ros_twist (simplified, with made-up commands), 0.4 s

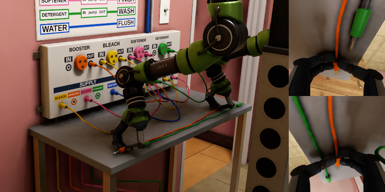R 275 -268 2, 13 -31 -94, 99 4 13, 4, tips 0 -9 125, 12 10 129, -12 13 131. L 260 334 1, 11 31 -94, -99 -2 -12, 4, tips 0 9 125, 12 -11 129, -12 -13 131. Base. Camera -532 1157 530, 63 -72 -29, -75 -66 4

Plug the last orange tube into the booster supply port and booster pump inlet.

right_twist: {linear: {x: 0.012, y: 0.031, z: 0.086}, angular: {x: 0.03, y: -0.06, z: 0.12}}
right_gripper: {position: 0.000}
right_thumb: {thumb_x: 0.000, thumb_y: -0.012, thumb_z: 0.012}
right_index: {index_x: 0.000, index_y: 0.010, index_z: 0.010}
right_middle: {middle_x: 0.000, middle_y: 0.009, middle_z: 0.008}
left_twist: {linear: {x: 0.016, y: -0.013, z: 0.084}, angular: {x: 0.00, y: 0.00, z: -0.09}}
left_gripper: {position: 0.000}
left_thumb: {thumb_x: 0.000, thumb_y: 0.010, thumb_z: 0.013}
left_index: {index_x: 0.000, index_y: -0.009, index_z: 0.006}
left_middle: {middle_x: 0.000, middle_y: -0.008, middle_z: 0.007}
cmd_vel: {linear: {x: 0.000, y: 0.000}, angular: {z: 0.000}}
